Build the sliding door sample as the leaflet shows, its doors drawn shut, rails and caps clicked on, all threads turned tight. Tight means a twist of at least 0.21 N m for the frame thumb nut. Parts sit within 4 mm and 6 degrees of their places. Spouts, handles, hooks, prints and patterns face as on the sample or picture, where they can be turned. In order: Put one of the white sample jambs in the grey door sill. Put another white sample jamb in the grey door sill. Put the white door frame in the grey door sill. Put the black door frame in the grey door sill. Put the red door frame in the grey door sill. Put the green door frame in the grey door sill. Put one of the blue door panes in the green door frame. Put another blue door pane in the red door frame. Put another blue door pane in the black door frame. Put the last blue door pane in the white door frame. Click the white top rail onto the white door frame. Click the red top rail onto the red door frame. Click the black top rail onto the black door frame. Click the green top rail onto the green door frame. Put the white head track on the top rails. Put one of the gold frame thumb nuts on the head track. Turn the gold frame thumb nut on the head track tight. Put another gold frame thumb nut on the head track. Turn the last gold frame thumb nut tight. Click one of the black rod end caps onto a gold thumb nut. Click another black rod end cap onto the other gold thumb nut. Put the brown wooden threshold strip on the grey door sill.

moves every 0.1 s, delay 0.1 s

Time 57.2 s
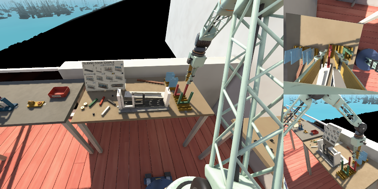C544 R599642444500600500507500400030e576484354

R499505501
R499510502
R499514502
R500515500
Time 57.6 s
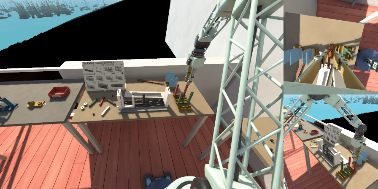C544 R598645445500600500507500400030e576485356

R500516500
R500515500
R500512500
R500509500
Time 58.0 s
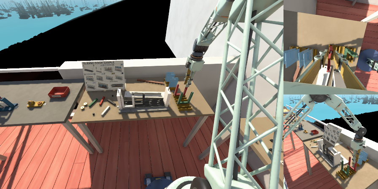C544 R598651445500600500507500400030e577489359

hold
hold
hold
R500500500500500500470
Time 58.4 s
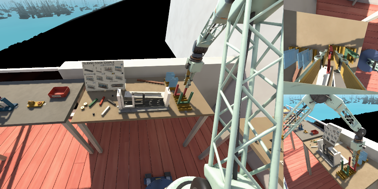C544 R598653445500600500507500400030e577490360

hold
hold
hold
hold
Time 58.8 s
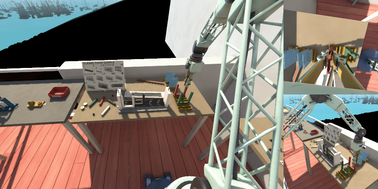C544 R598653445500600500507500400015e577490360

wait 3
R500494500
R500486500
R499473500
R498463500
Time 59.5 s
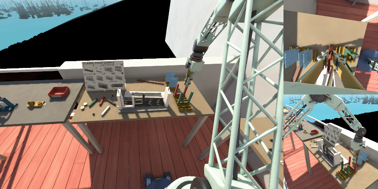C544 R598650445500600500507500400015e576488358

R493455498
R488453496
R481453493
R475456492
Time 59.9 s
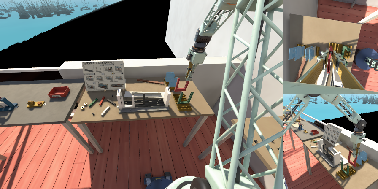C544 R595632444501600501507501400015e573479350

R469461490
R464466488
R460471487
R457475486
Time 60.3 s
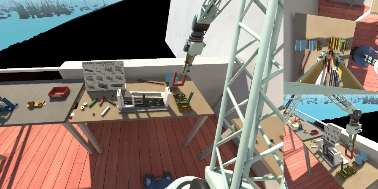C544 R582614439501600501507501400015e564469339

R455479485
R454482485
R453485485
R452488485
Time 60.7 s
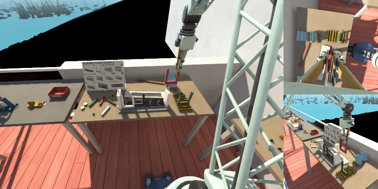C544 R563604433502600501507501400015e554461330

R451489484
R451491484
R451493484
R452498485
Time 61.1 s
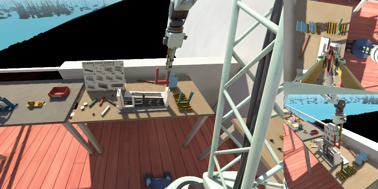C544 R542599426502600501507501400015e544457322

R455504486
R461512488
R476518492
R489520496
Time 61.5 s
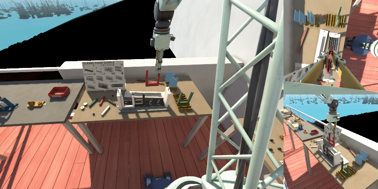C544 R522600419502600501507500400015e536455319

R497516499
R499509500
hold
R500500500
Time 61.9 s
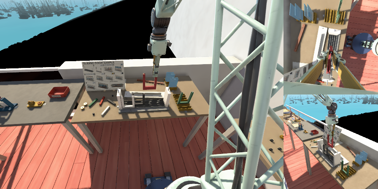C544 R519607418500600500507500400015e535457321

hold
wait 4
R499507500
R498515500
R499526501
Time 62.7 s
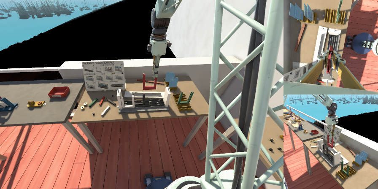C544 R519608418500600500507500400015e534457322

R500535500
R500542500
R500544500
R500545500
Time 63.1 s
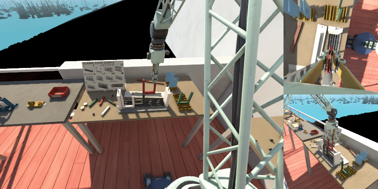C544 R519623418500600499507499400015e533462330

R500544499
R500536499
R500527500
R500517500
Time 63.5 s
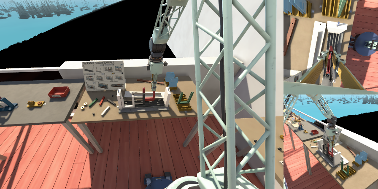C544 R519642418500600500507499400015e531470340

R500512499
R500510499
R500510500
R500509500500500501500
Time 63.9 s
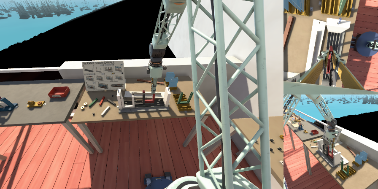C544 R519649418500600500507500400015e531473344

R500507500
hold
R500500500
hold
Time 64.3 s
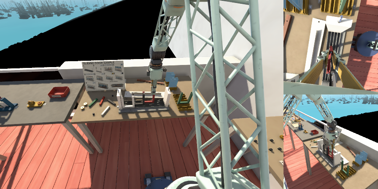C544 R519652418500600500507500400015e531475346

hold
R500501500500500500512
hold
hold
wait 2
